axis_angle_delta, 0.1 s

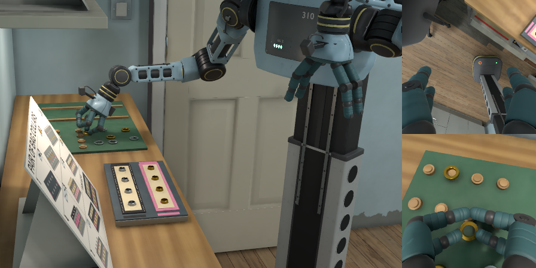R 391 -599 885, 58 -17 -80, -28 -96 0, 0, tips 19 -5 109, 19 8 109, -19 17 110, -19 -17 109. L 431 288 1210, 0 0 -100, 0 -100 0, 112, tips 19 66 131, 19 -66 131, -19 -66 131, -19 66 131. Base. Camera 1326 813 1494, -68 -65 -34, -70 71 5

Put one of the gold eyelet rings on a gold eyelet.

right position: 0.1 0.6 1.1; thumb: 0.0 0.2 0.0; index: 0.0 -0.2 -0.1; middle: 0.0 -0.4 -0.2; ring: 0.0 0.4 -0.2
left position: 0.0 0.0 0.0
base: 0.0 0.0 0.0
